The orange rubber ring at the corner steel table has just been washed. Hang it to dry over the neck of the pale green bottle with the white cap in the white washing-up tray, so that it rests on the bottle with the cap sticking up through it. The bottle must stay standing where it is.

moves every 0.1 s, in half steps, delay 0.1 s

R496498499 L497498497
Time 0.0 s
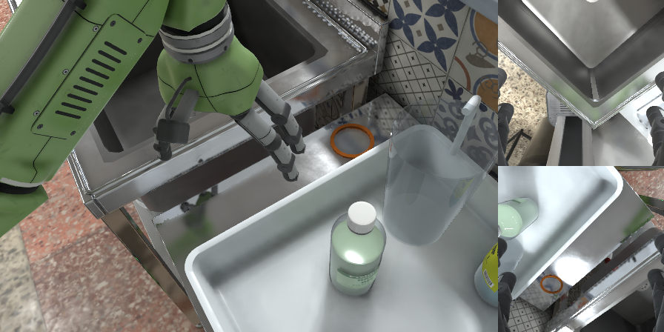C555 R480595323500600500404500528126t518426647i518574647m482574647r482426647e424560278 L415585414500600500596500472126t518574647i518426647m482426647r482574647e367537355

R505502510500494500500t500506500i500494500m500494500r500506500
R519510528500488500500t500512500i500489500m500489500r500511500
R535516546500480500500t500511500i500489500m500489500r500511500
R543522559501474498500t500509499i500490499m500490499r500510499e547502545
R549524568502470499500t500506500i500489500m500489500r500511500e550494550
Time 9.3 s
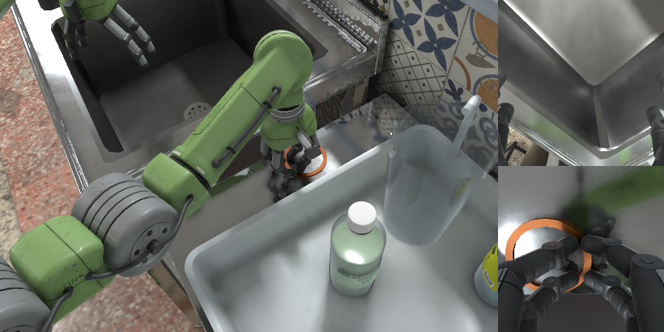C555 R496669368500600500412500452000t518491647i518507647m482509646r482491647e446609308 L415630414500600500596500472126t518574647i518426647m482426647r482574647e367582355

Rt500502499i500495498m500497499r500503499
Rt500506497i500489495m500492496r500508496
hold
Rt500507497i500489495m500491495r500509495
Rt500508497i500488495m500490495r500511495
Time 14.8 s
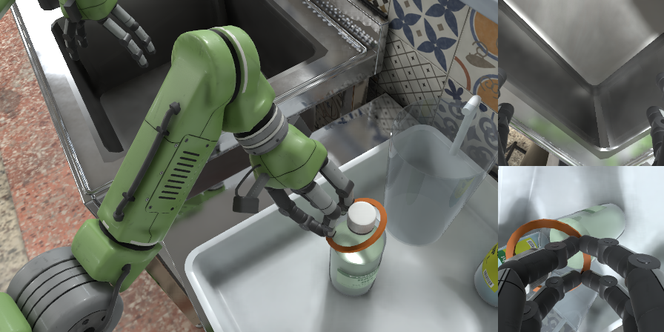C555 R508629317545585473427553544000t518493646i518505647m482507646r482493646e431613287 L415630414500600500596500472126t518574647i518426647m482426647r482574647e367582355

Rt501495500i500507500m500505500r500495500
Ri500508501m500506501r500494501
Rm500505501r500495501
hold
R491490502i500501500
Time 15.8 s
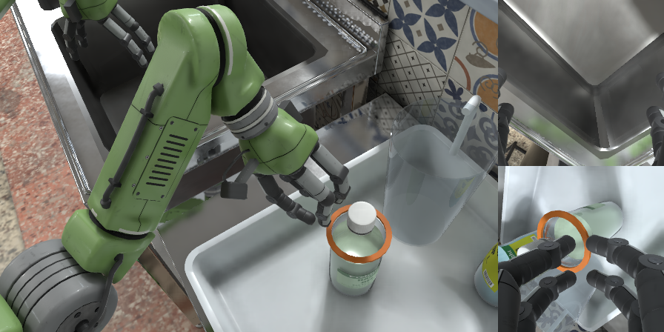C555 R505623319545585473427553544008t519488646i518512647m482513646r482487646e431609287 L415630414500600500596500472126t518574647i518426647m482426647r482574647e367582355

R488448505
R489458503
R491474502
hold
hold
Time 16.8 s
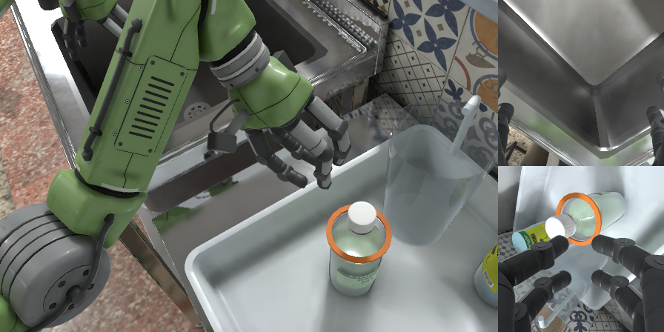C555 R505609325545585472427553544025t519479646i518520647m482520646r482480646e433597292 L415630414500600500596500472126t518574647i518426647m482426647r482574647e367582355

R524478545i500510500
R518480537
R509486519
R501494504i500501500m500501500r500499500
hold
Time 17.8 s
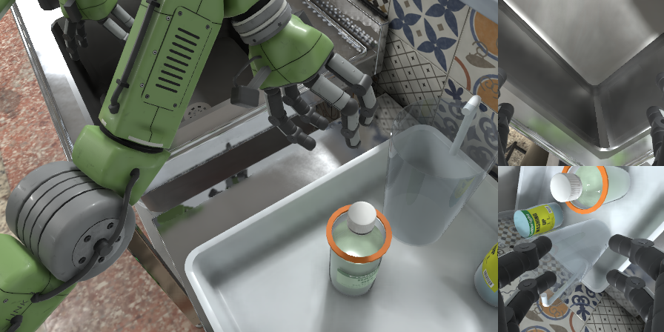C555 R511605334545585473427553544050t519467646i518533647m482533647r482467647e440592301 L415630414500600500596500472126t518574647i518426647m482426647r482574647e367582355

hold
hold
hold
hold
hold
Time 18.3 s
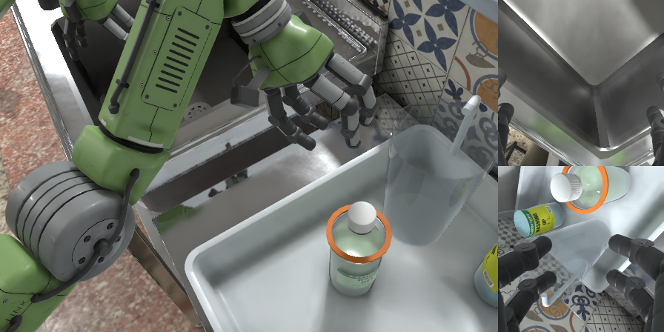C555 R511605334545585473427553544050t519467646i518533647m482533647r482467647e440592301 L415630414500600500596500472126t518574647i518426647m482426647r482574647e367582355

hold
hold
hold
hold
hold
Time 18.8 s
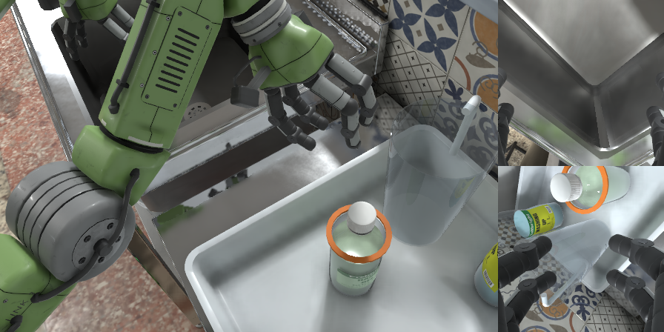C555 R511605334545585473427553544050t519467646i518533647m482533647r482467647e440592301 L415630414500600500596500472126t518574647i518426647m482426647r482574647e367582355

done
